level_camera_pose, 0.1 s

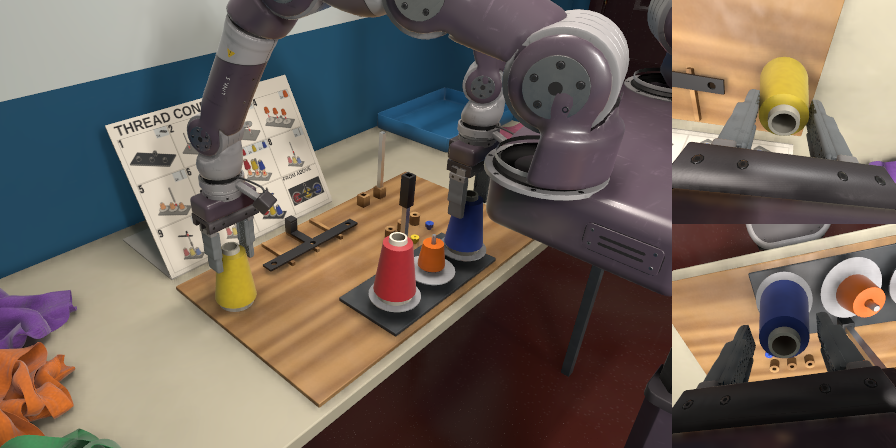R 241 513 897, 0 100 0, -71 0 -71, 68. L -173 550 780, 1 100 0, -71 1 -70, 52. Base. Camera 656, 0 53 85, 100 0 0
R560628474500600500429500429068 L457638445501600500429501430052 B500500500

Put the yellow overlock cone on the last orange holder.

L457638445501600500429501430045
